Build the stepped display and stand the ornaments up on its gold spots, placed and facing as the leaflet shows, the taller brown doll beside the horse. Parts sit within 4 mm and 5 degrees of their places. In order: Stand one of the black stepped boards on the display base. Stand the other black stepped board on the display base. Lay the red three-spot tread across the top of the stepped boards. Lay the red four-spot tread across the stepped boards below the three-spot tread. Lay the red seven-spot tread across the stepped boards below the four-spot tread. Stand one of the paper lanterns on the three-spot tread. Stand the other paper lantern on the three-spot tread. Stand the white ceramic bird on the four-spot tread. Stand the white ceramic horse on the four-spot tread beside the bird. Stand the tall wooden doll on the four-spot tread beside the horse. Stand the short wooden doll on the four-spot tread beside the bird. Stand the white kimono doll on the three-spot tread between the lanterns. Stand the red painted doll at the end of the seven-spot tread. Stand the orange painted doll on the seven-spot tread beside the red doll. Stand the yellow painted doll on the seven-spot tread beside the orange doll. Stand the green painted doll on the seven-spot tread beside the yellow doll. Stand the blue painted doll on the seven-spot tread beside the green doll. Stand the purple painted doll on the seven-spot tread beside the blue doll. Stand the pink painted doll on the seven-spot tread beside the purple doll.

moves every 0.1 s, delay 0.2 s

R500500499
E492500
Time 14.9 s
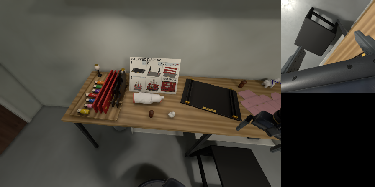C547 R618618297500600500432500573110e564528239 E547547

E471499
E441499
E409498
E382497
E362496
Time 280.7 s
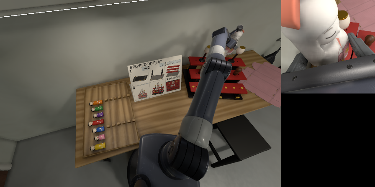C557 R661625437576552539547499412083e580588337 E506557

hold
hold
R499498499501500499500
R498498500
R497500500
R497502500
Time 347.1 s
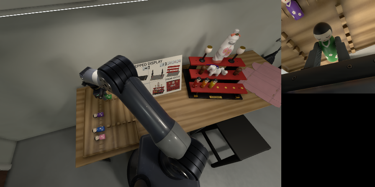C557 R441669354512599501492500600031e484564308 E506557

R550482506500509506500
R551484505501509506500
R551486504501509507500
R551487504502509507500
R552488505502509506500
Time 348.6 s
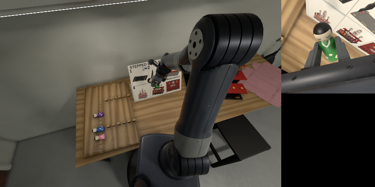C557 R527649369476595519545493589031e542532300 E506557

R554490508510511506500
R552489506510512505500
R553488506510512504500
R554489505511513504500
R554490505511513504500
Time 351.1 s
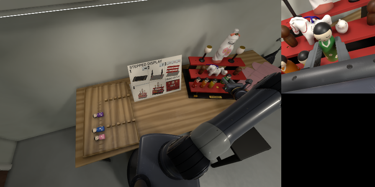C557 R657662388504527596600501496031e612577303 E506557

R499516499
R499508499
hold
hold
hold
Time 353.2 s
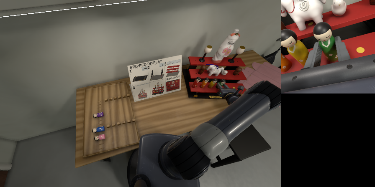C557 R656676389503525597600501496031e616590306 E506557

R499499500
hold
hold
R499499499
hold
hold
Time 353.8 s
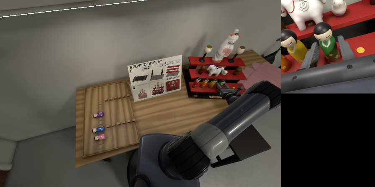C557 R656676389503525597600501496042e616590306 E506557

hold
R499497491
R499495482
R499492473
R497490466
R490488458497497499500
R481487456493495497500
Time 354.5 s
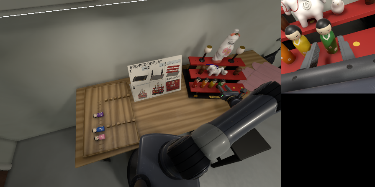C557 R656674380503525597600501496042e617587302 E506557

R470487458490492495500
R460488463488489494500
R453489468487487495500
R450490472487486495500
R448491475488486495500
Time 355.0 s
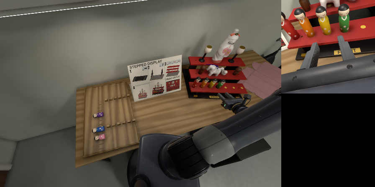C557 R641667358493541591599494510042e614569290 E506557

R447492477488486496500
R446493480488485497500
R445493483488485496500
R444494484488485496500
R444495486488485497500
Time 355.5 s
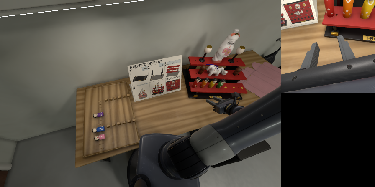C557 R613663345476561576593491537042e601550287 E506557

R444495487488485496500
R444495488488485496500
R444495488488485496500
R445495489489485495500
R445495490490485494500
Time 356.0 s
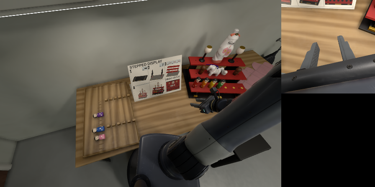C557 R580660337463579549576496564042e578535288 E506557

R446495490490486494500
R446494490491486494500
R447493490492486494500
R448493491493487494500
R448493491494487494500
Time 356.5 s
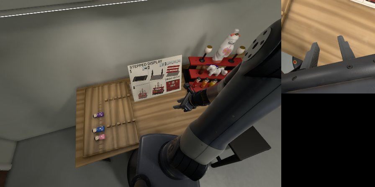C557 R550657332464590524556501583042e556527286 E506557

R447493490495487495500
R448492489496488495500
R448492489496489496500
R447492488495489496500
R448493489495489495500
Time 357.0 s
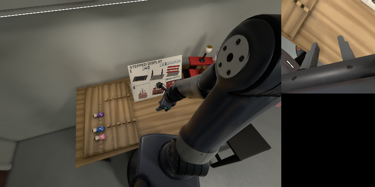C557 R521653326471595507536504593042e541524279 E506557

R448493489496490495500
R449494489497490495500
R448494490497490495500
R448496491497490494500
R449498492498491493500
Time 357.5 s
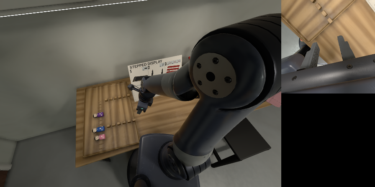C557 R493650320482598496517507598042e530525278 E506557

R448500493499491493500
R448502493499491493500
R449505493500491493500
R450507493501492493500
R451510491502492492500
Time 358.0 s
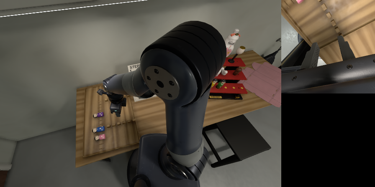C557 R467650316496600493502507600042e516529282 E506557

R452513490502492492500
R453517489502492493500
R455521487503493493500
R459526486504493493500
R463531486504493493500
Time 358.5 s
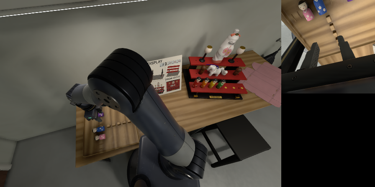C557 R440658310512599497488504599042e492541285 E506557

R471537487503494494500
R480541490503496495500
R492540495502497497500
R502533499
R506524501
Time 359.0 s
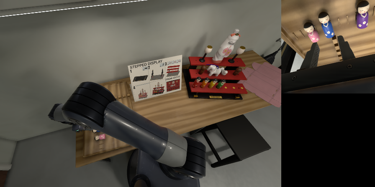C557 R424679303525597506477500597042e469565282 E506557

R506516501
R503507501
R502502500
hold
hold
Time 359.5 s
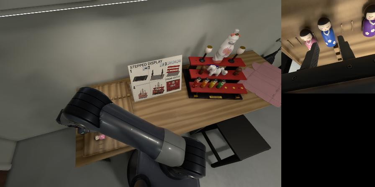C557 R425687304525597506477500597042e467569283 E506557

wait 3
R502500500
hold
hold
R501499500
hold
R502502500
R503508500
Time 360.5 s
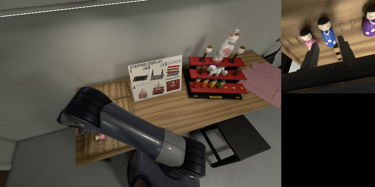C557 R426687304525597506477500597042e467568283 E506557

R505515501
R506520501
R506520501
R506518501
R505515501
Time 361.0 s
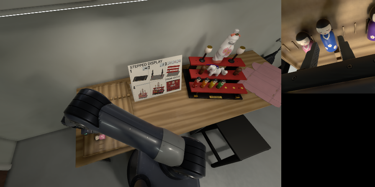C557 R428695304525597506477500597042e465572284 E506557

R504512500
R502506500
R502502500
R501500500
hold
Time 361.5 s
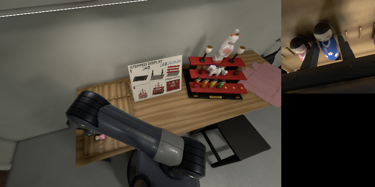C557 R429701304525597506477500597042e463576286 E506557

R501499500500500500460
R501499500500500500460
R501499500500500500461
hold
hold
hold
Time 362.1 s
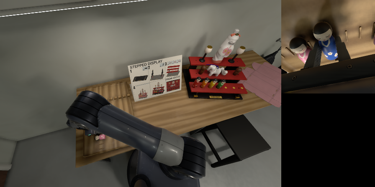C557 R429701305525597506477500597031e463576286 E506557

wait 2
R501492500
R502483500
R503476501
R505472503
R511468506499501501500
R519465510499502502500
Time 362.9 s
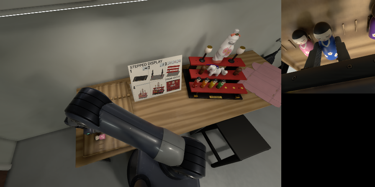C557 R430693305525597506477500597031e466572285 E506557

R528465514499504503500
R535467516498504504500
R541470517498504504500
R543473516498505504500
R546477515498505504500
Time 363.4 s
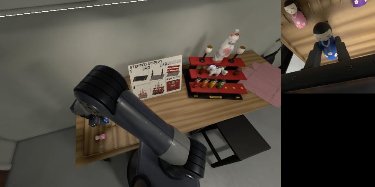C557 R444676312519598502482501598031e479554288 E506557

R547480514499505504500
R548482513500506504500
R549483512500506504500
R549485511499506504500
R550487511499506505500
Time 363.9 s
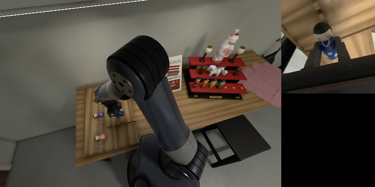C557 R469664320511599498492502600031e500539290 E506557

R550488512500507505500
R551488512501508505500
R550490513501508504500
R549491514501508504500
R549491515501508505500
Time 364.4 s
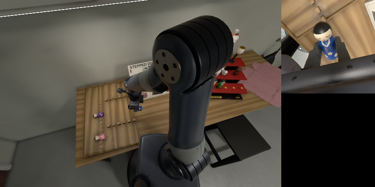C557 R496657327500600497506503600031e521530289 E506557

R550491516501509506500
R550492516502510506500
R550492516503510505500
R549492517504510506500
R550493517505510507500
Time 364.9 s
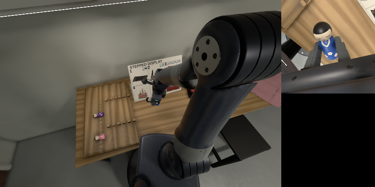C557 R522653335489599501522502597031e536526287 E506557

R551493516506511507500
R550492515506512506500
R550492515507512506500
R551493516509513506500
R551493517510514506500
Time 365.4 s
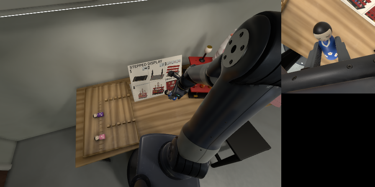C557 R550649344478596514542496591031e548526285 E506557

R550493517510514506500
R550493518510513505500
R552493519511514505500
R550493519511514505500
R551493519511514505500
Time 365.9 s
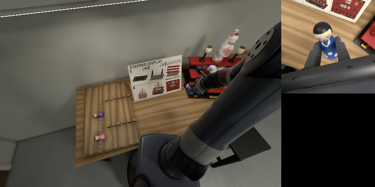C557 R580645355473587541567486573031e564529287 E506557

R551494520510514505500
R551494521510514505500
R550495521511513505500
R550496520511513505500
R551497520511513506500
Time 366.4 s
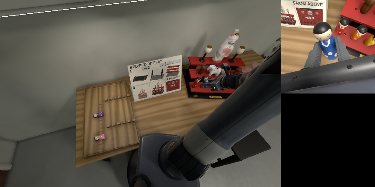C557 R609642367479575563585482550031e579536291 E506557

R552497520512513506500
R552499520512513506500
R551501519512513506500
R551504518513512507500
R551506517513511507500
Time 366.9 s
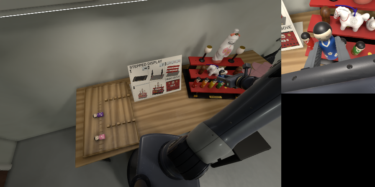C557 R637641378488557581596485524031e595549295 E506557

R550511515513511507500
R547516513513511507500
R543524511512509506500
R537532510511508506500
R528539507509506505500
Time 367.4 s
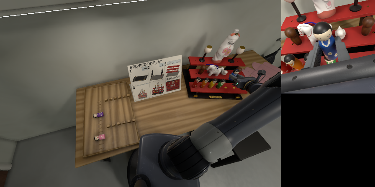C557 R664649386499535594600495503031e612571299 E506557

R517541504506504503500
R507537502503502501500
R501532500501501500500
R499524500
R499515500
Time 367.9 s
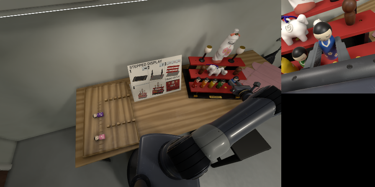C557 R673670388503526597600501497031e620594301 E506557

R498507500
R499501499
hold
R499499499
hold
hold
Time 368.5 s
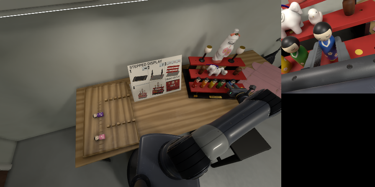C557 R673674388503526596600501496031e620598302 E506557

R498499499
R497499499
R498498500501500500500
R499498500
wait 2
R499503499
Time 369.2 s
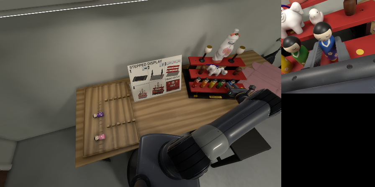C557 R672674388503525597600501496031e620598302 E506557

R498507500
R499509500
R499508500
R499504499
hold
hold
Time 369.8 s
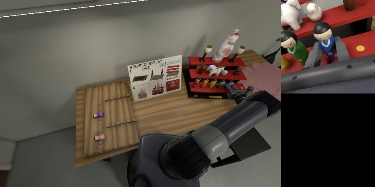C557 R672678388503525597600501496031e620601302 E506557

R499500499499500500511
hold
hold
hold
hold
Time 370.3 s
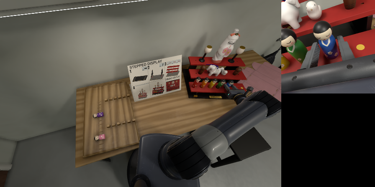C557 R672678388503526596600501496042e620601302 E506557

hold
R499496493
R499494485
R498493476
R497492472
R494493473
R490494475
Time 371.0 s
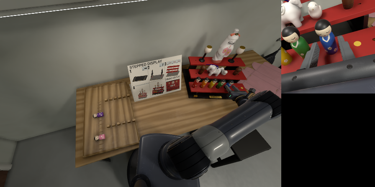C557 R672676382504526596600501496042e621597299 E506557

R484497476
R478499475
R477499476
R479498479
R483499484
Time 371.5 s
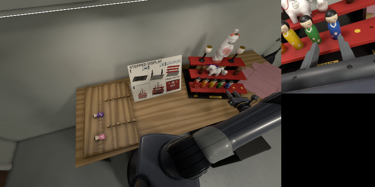C557 R664674367504526596600501496042e622586292 E506557

R489500489
R494500495
hold
R499499500
hold
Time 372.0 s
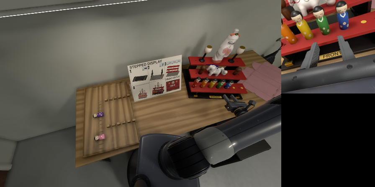C557 R658674361504526596600501496042e622583289 E506557

hold
hold
R500499500
R500500500
R500500500
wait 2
B500499500
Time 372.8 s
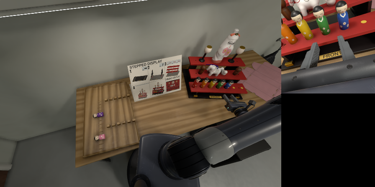C557 R658675361503526596600501496042e622583289 E506557

B504491499
B511477497
B517464495
B519458494
B518461494
B514471495
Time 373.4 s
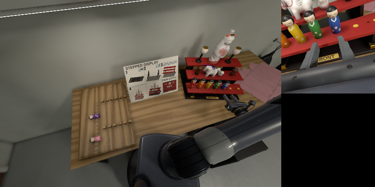C557 R658674361504526596600501496042e625583290 E506557

B507486498
hold
hold
hold
hold
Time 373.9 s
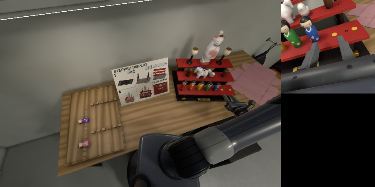C557 R658674361503526596600501497042e622583289 E506557

hold
hold
R491498500498498499500
R481497500496496499500
R471496500494494498500
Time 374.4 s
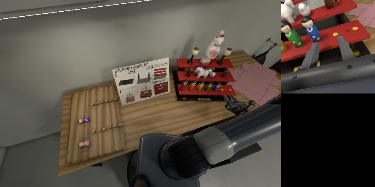C557 R658675361503526596600501496042e622583289 E506557

R463496500492492497500
R454494499491489497500
R448493497490487497500
R445493495489487496500
R443493494490486496500
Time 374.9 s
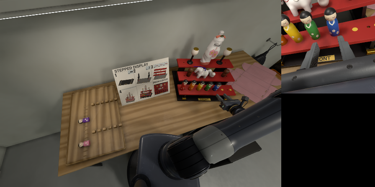C557 R641673361492538592599497510042e616572292 E506557

R444493493490486497500
R444494492490486497500
R444494492491486497500
R445494492491485497500
R445494491490485496500
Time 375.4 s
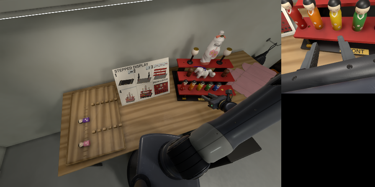C557 R608669357472557577593494537042e600554296 E506557

R445494491490485496500
R446495492491486496500
R446495492491486496500
R445495491490485495500
R447495491491485495500
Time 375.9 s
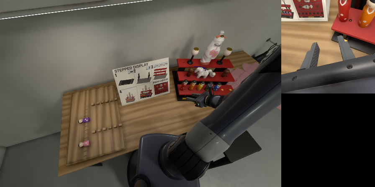C557 R582666352460571558580496560042e586545299 E506557

R446494491491485495500
R447494491492485494500
R447494491493485493500
R449494491494486494500
R449494491495486494500
